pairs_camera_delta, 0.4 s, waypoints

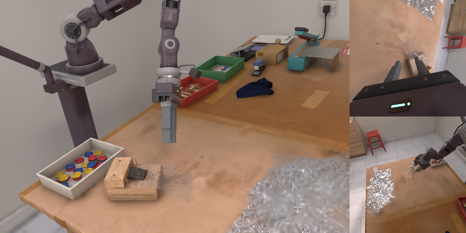R -15 60 819, 1 100 -8, -21 -7 -97, 46. Camera 529, -11 -88 -46

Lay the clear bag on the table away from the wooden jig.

position x=+2 y=+69 z=-13 rotation rx=-5.4 ry=-3.5 rz=-0.1
